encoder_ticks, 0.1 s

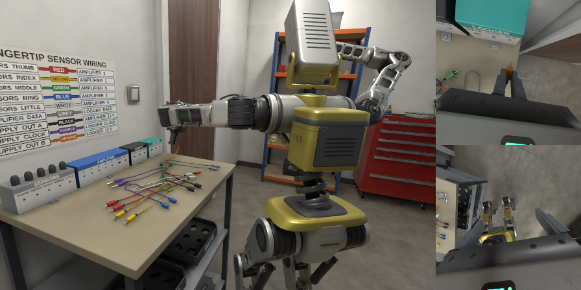R joints 151 47 -108 114 -42 101 -115, 290 -180 352, 0 0 -100, 0 -100 0, 110. L joints 78 49 -75 66 62 -86 70, 578 432 80, 19 27 -94, 81 -59 0, 12. Torso joints 373. Base. Camera -596 425 388, 94 -20 -27, -20 -98 4
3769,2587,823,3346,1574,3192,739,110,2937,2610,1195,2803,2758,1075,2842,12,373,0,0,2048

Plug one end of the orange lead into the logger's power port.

3769,2588,823,3346,1574,3192,738,110,2919,2577,1193,2715,2744,1111,2833,0,373,0,0,2048
